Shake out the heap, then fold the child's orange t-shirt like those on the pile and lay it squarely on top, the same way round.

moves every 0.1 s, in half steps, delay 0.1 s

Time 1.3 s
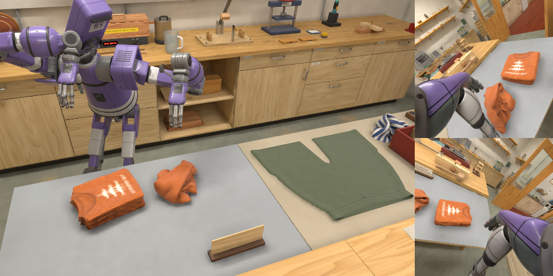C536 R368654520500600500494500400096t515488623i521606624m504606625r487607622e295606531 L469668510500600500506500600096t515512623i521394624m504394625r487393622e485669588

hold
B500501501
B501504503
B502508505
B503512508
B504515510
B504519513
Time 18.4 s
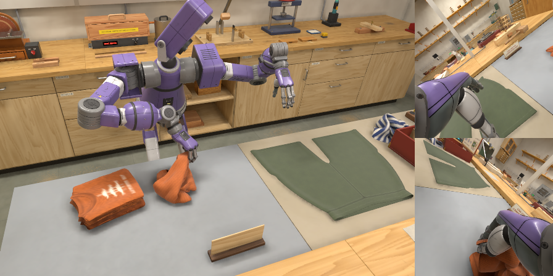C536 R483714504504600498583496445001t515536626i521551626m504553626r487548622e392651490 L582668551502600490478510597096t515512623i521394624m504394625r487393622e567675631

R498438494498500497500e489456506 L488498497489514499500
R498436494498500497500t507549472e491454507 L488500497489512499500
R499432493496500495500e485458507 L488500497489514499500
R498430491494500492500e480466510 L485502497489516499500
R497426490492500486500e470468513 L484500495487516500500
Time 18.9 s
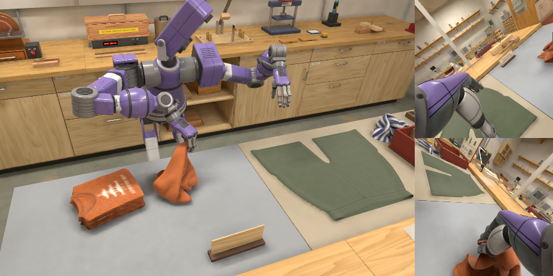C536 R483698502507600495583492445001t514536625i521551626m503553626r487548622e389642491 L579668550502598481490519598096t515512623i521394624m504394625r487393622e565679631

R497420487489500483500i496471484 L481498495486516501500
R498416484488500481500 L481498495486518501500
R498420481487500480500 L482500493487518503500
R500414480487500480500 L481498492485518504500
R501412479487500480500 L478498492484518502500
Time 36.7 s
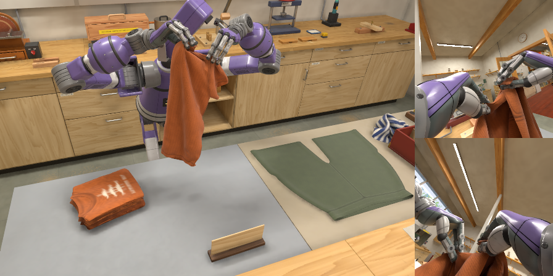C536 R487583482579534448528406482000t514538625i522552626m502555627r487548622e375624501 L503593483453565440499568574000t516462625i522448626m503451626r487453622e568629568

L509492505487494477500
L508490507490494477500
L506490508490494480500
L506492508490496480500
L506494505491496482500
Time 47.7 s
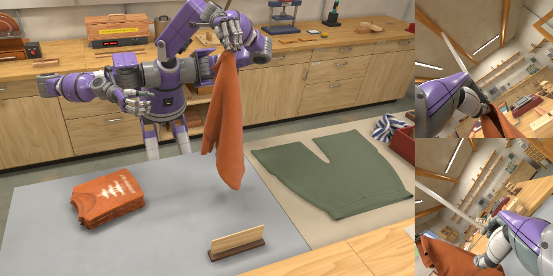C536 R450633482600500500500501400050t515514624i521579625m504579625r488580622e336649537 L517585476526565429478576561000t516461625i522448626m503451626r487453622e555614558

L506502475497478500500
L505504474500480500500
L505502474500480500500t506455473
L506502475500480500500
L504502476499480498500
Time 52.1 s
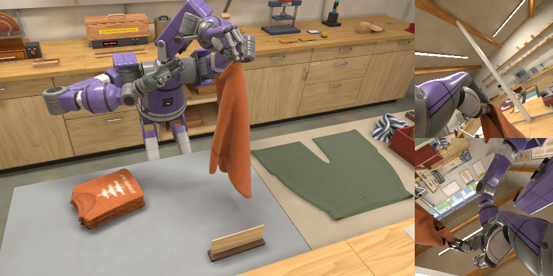C536 R473612492556451433558464574050t515514624i521579625m504579625r488580622e356652508 L521586461554564445455577546000t516461625i522448626m503452626r488453622e535608544

R535522460633444456500e550508464
R535532460625452456500e551504468
R533542462621460457500e546502472
R533552464617468458500e548504473
R531558471609478461500e547504476
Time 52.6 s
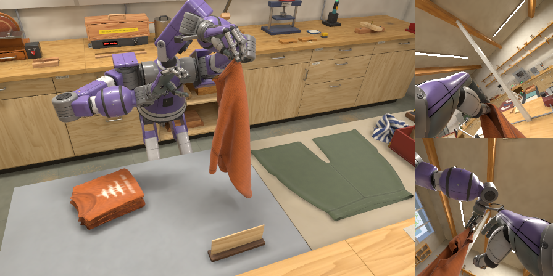C536 R483622481583507444498401484050t515514624i521579625m504579625r488580622e372653497 L521586461554564445455577546000t516461625i522448626m503452626r487453622e535608544

R527562476600486466500e545504480
R525568480594492468500e544504481
R521568484584498471500e542502485
R515564491574502475500e533500487
R512560496565506480500e531500488
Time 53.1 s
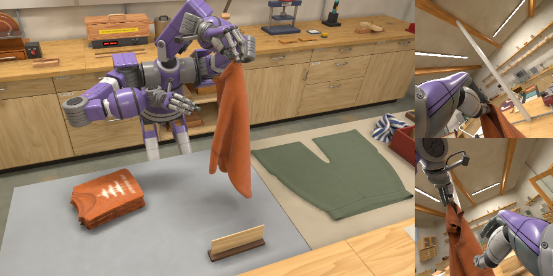C536 R490638476592518464478446419050t515514624i521579625m504579625r488580622e381654493 L521586461554564445455577546000t516461625i522448626m503452626r487453622e535608544

R509556498555508486500e531502491
R506544501544510489500e524500492
R503538500534508492500e519500495
R502528503525506493500e515500496
R501518502515506496500e513500497
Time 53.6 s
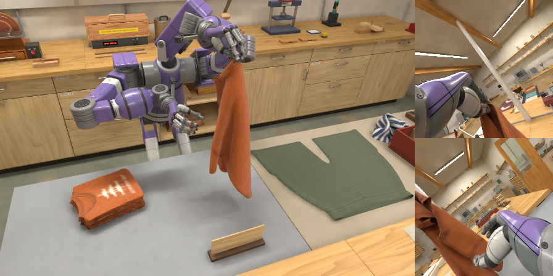C536 R492652476592520467468492406050t515514624i521579625m504579625r488580622e388655491 L521586462554564445455577546000t516461625i522448626m503452626r487453622e535608544

R501508502507502499500
R500502500503500500500
hold
hold
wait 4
R500500500500502500500t500505500i500495500m500495500r500495500
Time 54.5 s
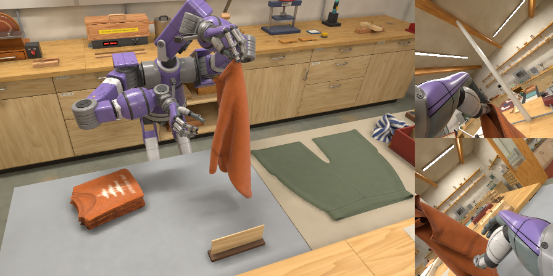C536 R492654476592521466466500406050t515514624i521579625m504579625r488580622e389655491 L521586462554564445455577546000t516461625i522448626m503452626r487453622e535608544

R503502500e509514498 L500500500500498500500
R504502502500504500500t500505500i500495500m500495500r500494500e516520498 L500500500501496502500
R504502499500508500500t500504500i500495500m500495500r500495500e522520496 L499500498501496502500
R507500499500510500500t500504500i500496500e529518495 L499498498500496500500
R508502501500512500500t500501500i500499500m500499500e534518494 L500500500500494500500
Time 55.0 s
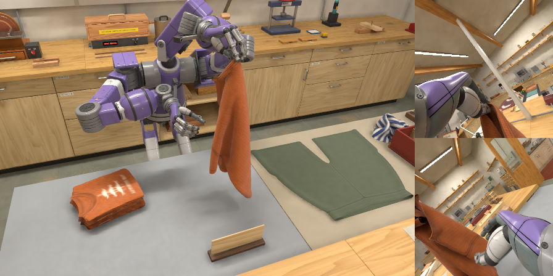C536 R493655476590521462461500408037t515520624i521572626m504572625r488572622e392658490 L521586461555564447454576545000t516461625i522448626m503452626r488453622e534608544

R510502500500512500500t500508499i500495499m500498499 L500500500500494500500
R512504499500514500500t500501500i500499500m500499500e543520497 L500500500501492502500
R513502500500516500500t500505499i500496499m500498499e549522498 L499500498501492502500
R513504500500518500500t500498500i500502500m500500501e553522500 L499500498501492502500
R513502500499518498500e552518502 L500500500500492500500
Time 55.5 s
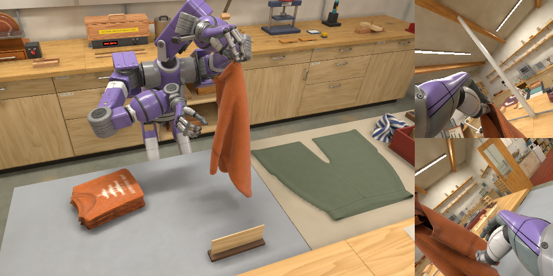C536 R496655475585521451450500413028t515525624i521568625m504570625r488571622e403663489 L521586461558565451450576542000t516461625i522448626m503452626r487453622e531607543

R514502502500518500500e550518502 L498500501500492500500
R514504502500516500500e549516505 L500500500501490502500
R520502503497514500500e554530511 L499498498501490502500
R534494514496508498500e573600539 L499498498500492500500
R521498507499512498500e589670586 L500498500500492500500
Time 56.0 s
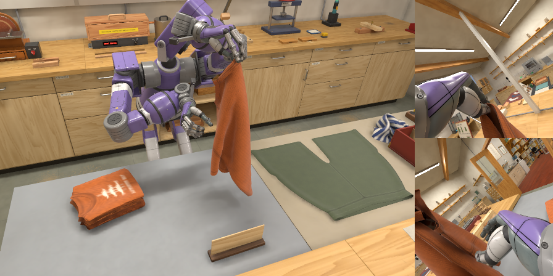C536 R501655476577520439438499421032t515523624i521571625m504570626r488571622e421675493 L521586461561566457446575538000t516461625i522448626m503452626r488453622e526606541

R497510490503522500500e573644588 L502500499501492502500
R492514486501524502500e548566552 L499500498501494502500
R504504495497518500500e532514521 L497500500500494500500
R510502500499512498500 L500500500500494500500
R511502501500510500500e524506514 L500500500500494500500
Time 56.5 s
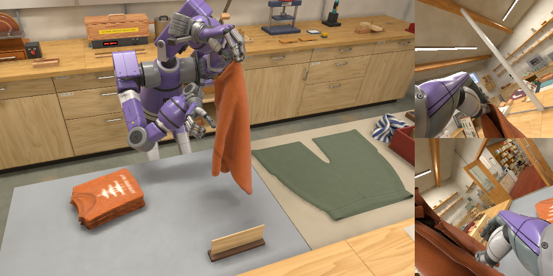C536 R501656474567521429427500431032t515523624i521571625m504570626r488571622e433693505 L521586461563567460444575535000t516461625i522448626m503452626r487453622e523605540

R508504501500510500500e523510517 L500500500501496502500
Re517510515 L500500500501496502500
R503500500500504500500
hold
hold
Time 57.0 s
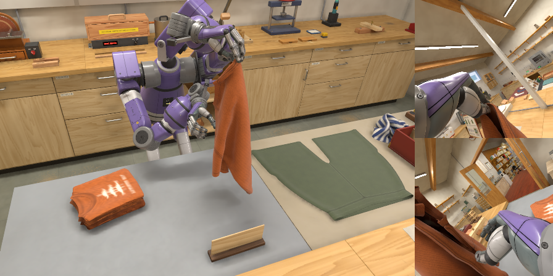C536 R503657474562521425423500436032t515523624i521571625m504570626r488571622e438694508 L521586461564567463442574534000t516461625i522448626m503452626r487453622e521605539

hold
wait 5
R502500493
R505500486
R504502482
R504502479
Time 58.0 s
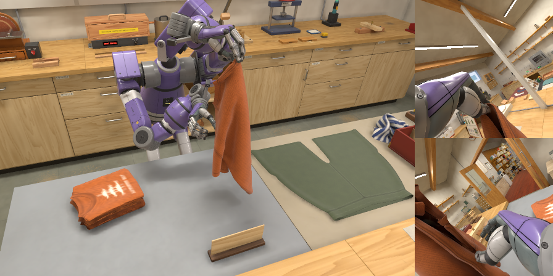C536 R503657472562521425423500436032t515523624i521571625m504570626r488571622e438694508 L522586461564567463442574534000t516461625i522448626m503452626r487453622e521605539

R506502478
R506502475
R504500476
R504500479
R505502481
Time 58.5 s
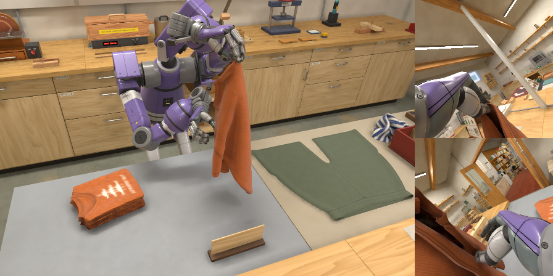C536 R505657466562521425423500436032t515523624i521571625m504570626r488571622e437694507 L522586461564567463442574534000t516461625i522448626m503452626r487453622e521605539

R505502484
hold
hold
hold
hold
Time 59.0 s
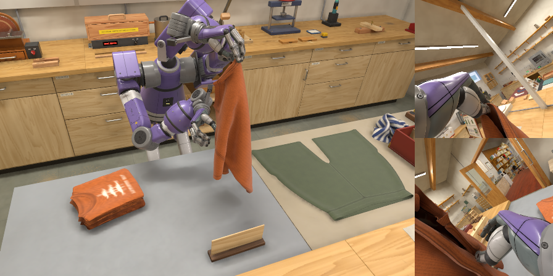C536 R505658464562521425423500436032t515523624i521571625m504570626r488571622e437694507 L522586461564567463442574534000t516461625i522448626m503452626r488453622e521605539

hold
hold
hold
hold
hold
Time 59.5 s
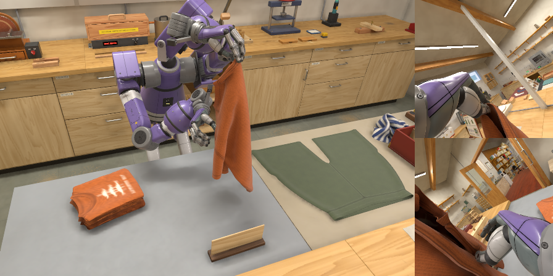C536 R505658464562521425423500436032t515523624i521571625m504570626r488571622e437694507 L522586461564567463442574534000t516461625i522448626m503452626r487453622e521605539

hold
hold
hold
hold
hold
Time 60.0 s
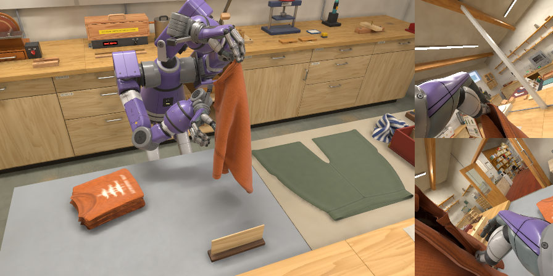C536 R505658464562521425423500436032t515523624i521571625m504570626r488571622e437694507 L522586461564567463442574534000t516461625i522448626m503452626r487453622e521605539

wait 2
R500500503
R501500507
R500500510
R501500512
R503500510
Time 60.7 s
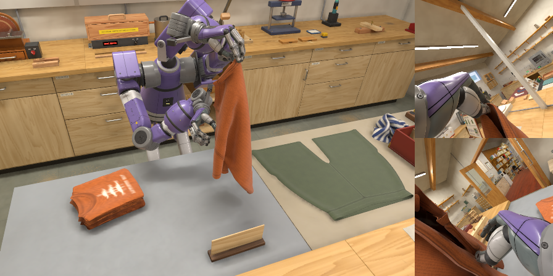C536 R505658465562521425423500436032t515523624i521571625m504570626r488571622e438694507 L522586461564567463442574534000t516461625i522448626m503452626r488453622e521605539

R503500508e500496497
R502500506499498498500
R502500503
R504500502502500499500
R506500501
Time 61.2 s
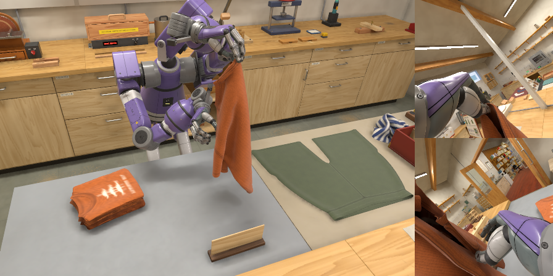C536 R506658467563520425423500436032t515523624i521571625m504570626r488571622e438694507 L521586461564567463442574534000t516461625i522448626m503452626r487453622e521605539

R505500496e501492494
R505500494e497488490
R504500492
R504500495
hold
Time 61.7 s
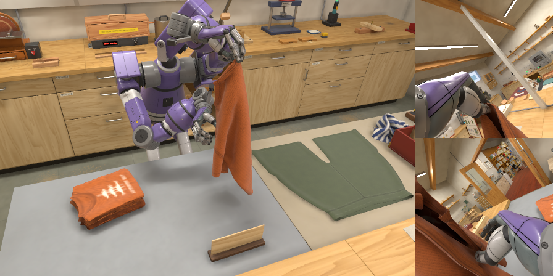C536 R507658466563520425423501436032t515523624i521571625m504570626r488571622e438692506 L521586461564567463442574534000t516461625i522448626m503452626r487453622e521605539

hold
hold
hold
hold
hold
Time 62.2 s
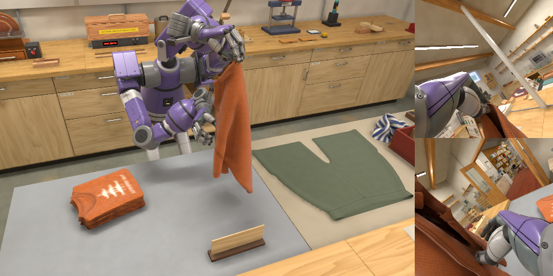C536 R508658466563520425423501436032t515523624i521571625m504570626r488571622e438692506 L522586461564567463442574534000t516461625i522448626m503452626r488453622e521605539

hold
hold
hold
hold
hold
hold
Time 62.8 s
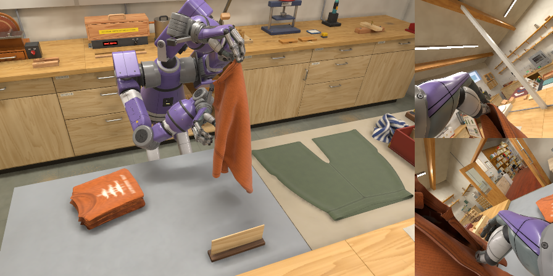C536 R508658466563520425423501436032t515523624i521571625m504570626r488571622e438692506 L522586461564567463442574534000t516461625i522448626m503452626r488453622e521605539

hold
hold
hold
hold
hold
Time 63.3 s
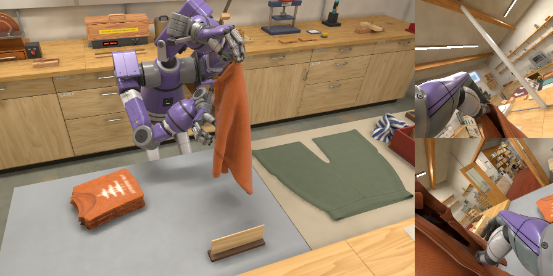C536 R508658466563521425423501436032t515523624i521571625m504570626r488571622e438692506 L522586461564567463442574534000t516461625i522448626m503452626r487453622e521605539

R499500496t500501500i500499500m500497499r500497500
R501500492t500504500i500496500m500494499r500494500
R500500490498500501500
R499498488i500496500m500495500r500494500
R499500488t500503500i500496500m500496500r500494500
R500500490m500496500r500494500
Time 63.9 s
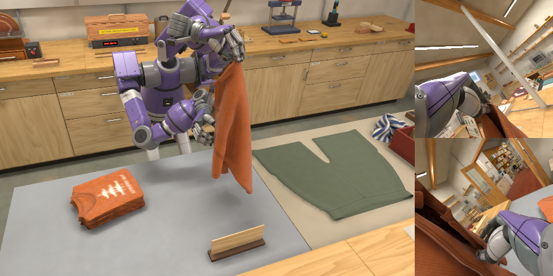C536 R507658463563520425423500436023t515527624i521566625m504563625r488564622e438692506 L522586461564567463442574534000t516461625i522448626m503452626r488453622e521605539

Rt500503500i500496500m500496500r500494499
Rt500503500i500496500m500496500r500494499
Rt500503500i500496500m500496500r500494500
Rt500504500i500496500m500495500
Ri500496500m500495500r500495500
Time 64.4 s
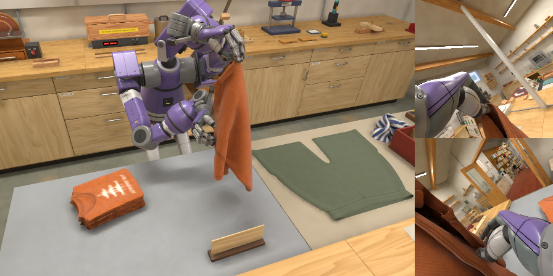C536 R507658462563520425423500436013t515531624i521560625m504558625r488555621e437692506 L522586461564567463442574534000t516461625i522448626m503452626r487453622e521605539

Rt499504500i500496500m500495500r500495500
Rt499504500i500496500m500495500r500495500
Rt500504500i500496500m500495500r500496500
Rt500504500i500495500m500495500
Rt500504500i500495500
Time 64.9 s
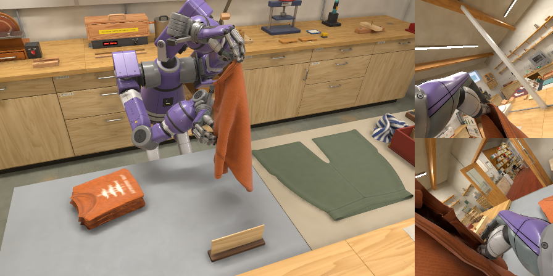C536 R507658462563520425423500436000t515536624i521554625m504550626r488548622e437692506 L522586461564567463442574534000t516461625i522448626m503452626r487453622e521605539

Rt500505500i500495499
Rt500507499i500494498
Rt500507499
Rt502519493i499489496m501493496
Rt505534483i497480491m501488493
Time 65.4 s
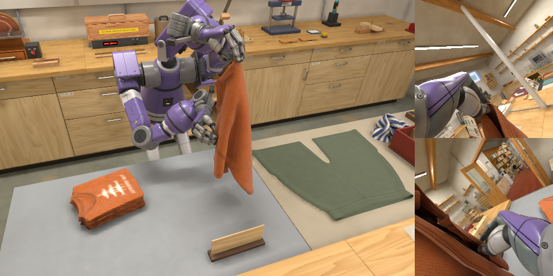C536 R507658462563520425423500436000t514537625i522551626m504549626r488547622e437692506 L522586461564567463442574534000t516461625i522448626m503452626r487453622e521605539

Rt507545473i496473486m502485491
hold
hold
hold
hold
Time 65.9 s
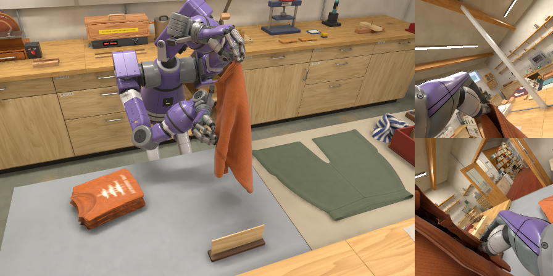C536 R507658462563520425423500436000t514541624i522550626m503548626r488547622e437692506 L522586461564567463442574534000t516461625i522448626m503452626r487453622e521605539

Rt507543474i496473486
hold
Ri496473485
hold
hold
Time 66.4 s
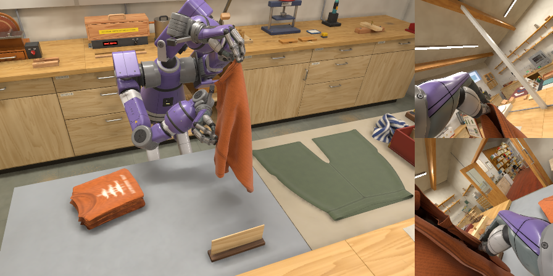C536 R507658462563520425423500436000t514540624i522550625m503548626r488547622e437692506 L522586461564567463442574534000t516461625i522448626m503452626r487453622e521605539

hold
hold
hold
hold
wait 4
R494496499499500506500 L501500502500502500500
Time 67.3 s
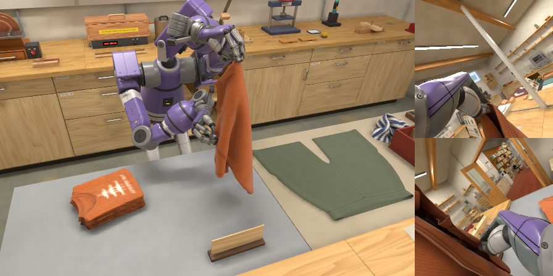C536 R507658462563520425423500436000t514541624i522550626m503548626r488547622e437692506 L522586461564567463442574534000t516461625i522448626m503452626r488453622e521605539

R490492497499498511500 L504500505500504500500
R486490495497496512500 L508502507500506500500
R485488497497494512500 L509502505500506500500
R484486495497494515500 L511504507500508500500
R484486495496496518500e478482482 L509504508500508500500
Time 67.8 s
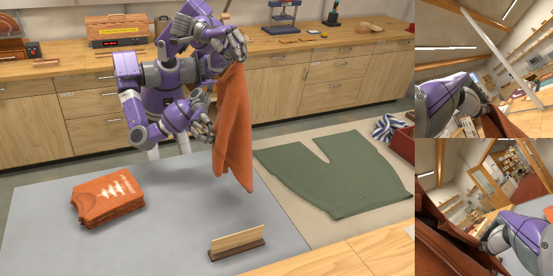C536 R504655462563526427426490433000t514541624i522550626m503548626r488547622e434690503 L523587463562567460444574537000t516461625i522448626m503452626r487453622e526606541

R481484495496494518500 L510504510501508502500
R479482493496494518500 L512504509501510502500
R478482494496494518500 L512506509501510502500
R478480494496494521500 L515506509501510502500
R477476493494492522500 L515508509500510500500
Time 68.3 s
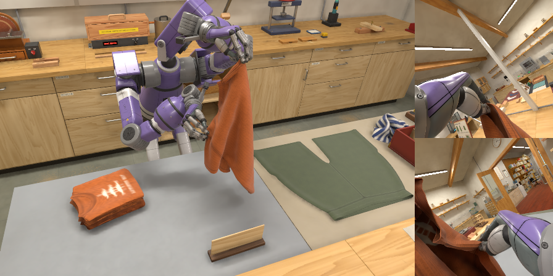C536 R499651460561534429433475430000t514541624i522550626m503548626r488547622e427685498 L526588465558568455447573542000t516461625i522448626m503452626r487453622e534608544

R475476491494492522500 L514508512500510500500
R477474493494492522500 L514510512501512502500e534508522
R475472494496492524500e470468480 L516512511501512502500
R474472492496492524500e467466480 L517512512501512502500
R473470491496492524500 L515514513501512502500
